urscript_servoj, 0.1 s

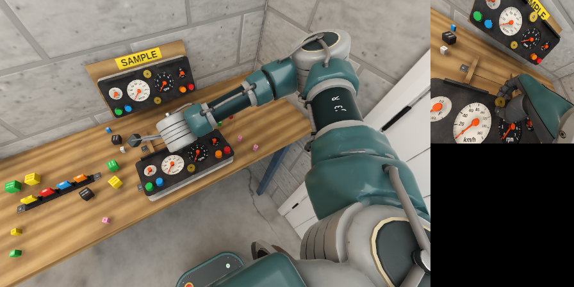R joints 90 39 -113 121 41 -79 107, 492 -78 67, -1 0 -100, 98 -22 -1, 18, tips 14 31 124, 24 63 125, 6 63 125, -10 43 56, -22 42 51. Torso joints 731. Base. Camera 118 -35 591, 52 -24 -82, -43 -90 0
servoj([1.5754, 0.6754, -1.9732, 2.1124, 0.7099, -1.3741, 1.8726])
rq_move(208)
set_thumb([0.014, 0.031, 0.124])
set_index([0.024, 0.063, 0.125])
set_middle([0.006, 0.063, 0.125])
set_ring([-0.010, 0.043, 0.056])
set_little([-0.022, 0.042, 0.051])
set_torso([0.731])
set_base([0.000, 0.000, 0.0000])

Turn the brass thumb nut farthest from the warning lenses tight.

servoj([1.5047, 0.5303, -1.8776, 1.9964, 0.8647, -1.6994, 2.2427])
rq_move(248)
set_thumb([0.018, 0.044, 0.120])
set_index([0.023, 0.060, 0.124])
set_middle([0.005, 0.058, 0.123])
set_little([-0.021, 0.041, 0.051])
set_base([0.000, 0.000, 0.0005])
